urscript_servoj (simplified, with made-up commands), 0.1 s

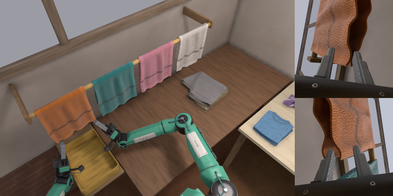R joints 88 24 -106 85 -78 -71 34, 730 -4 318, 46 42 79, -87 2 50, 32. L joints 96 42 -120 88 -84 -78 55, 729 197 303, 45 -43 78, 86 -3 -51, 32. Torso joints 470. Base. Camera 34 140 1258, 53 -37 -76, -61 -79 -4
right: servoj([1.5430, 0.4136, -1.8486, 1.4816, -1.3597, -1.2315, 0.5930])
right: rq_move(181)
left: servoj([1.6801, 0.7312, -2.1011, 1.5446, -1.4731, -1.3561, 0.9525])
left: rq_move(181)
set_torso([0.470])
set_base([0.000, 0.000, 0.0000])

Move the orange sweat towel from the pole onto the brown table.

right: servoj([1.5505, 0.4019, -1.8388, 1.4666, -1.3515, -1.2158, 0.5958])
left: servoj([1.6868, 0.7189, -2.0908, 1.5347, -1.4621, -1.3399, 0.9527])
set_base([0.000, 0.000, 0.0004])
